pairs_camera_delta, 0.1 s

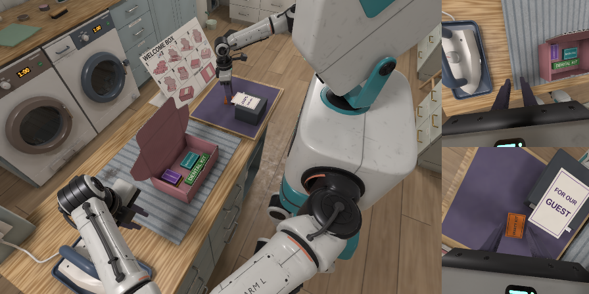R 45 -245 1147, 16 62 77, -8 79 -61, 60. L -231 206 668, 11 45 89, 43 -82 37, 26. Base. Camera 791, -2 -61 -79

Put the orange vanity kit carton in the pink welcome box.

R: position x=+2 y=+8 z=+6 rotation rx=+0.0 ry=+0.2 rz=+0.2 | L: position x=+0 y=+0 z=+0 | base forward=+0 left=+0 turn_left=+0.0
